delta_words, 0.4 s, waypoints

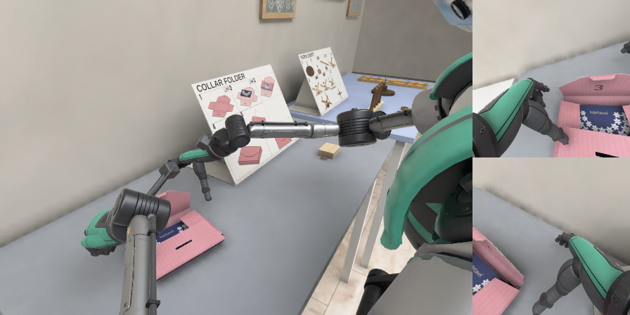R -134 429 650, -23 96 -18, -83 -10 55, 96, tips 15 -29 113, 21 122 113, 4 123 115, -13 123 111, -28 118 91. L -222 421 435, 1 95 32, 93 11 -34, 72, tips 16 13 123, 15 -104 124, 6 -43 74, -10 -40 66, -21 -39 60. Base. Camera 1289, 0 46 89, 100 -1 0

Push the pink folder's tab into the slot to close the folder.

R left 1 down 16 near 2 tipaway 0 close 1t500500500i500501500m500500500r500500501l500501500 L down 15 away 3 tipaway 0 close 2t498499501i500499500m500500500r499500500l500499499 B500500500
